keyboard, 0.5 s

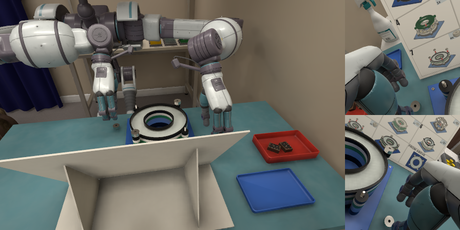R -227 403 588, -1 100 0, 5 0 -100, 41, tips 22 27 153, 34 88 154, 9 88 154. L 119 402 484, -1 100 0, -39 0 92, 41, tips 21 -27 153, 34 -89 154, 9 -89 154. Base. Camera 482, -1 59 81, 100 2 0

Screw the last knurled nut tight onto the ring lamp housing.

R> a1 f48 x1 L> f47 w1 l1
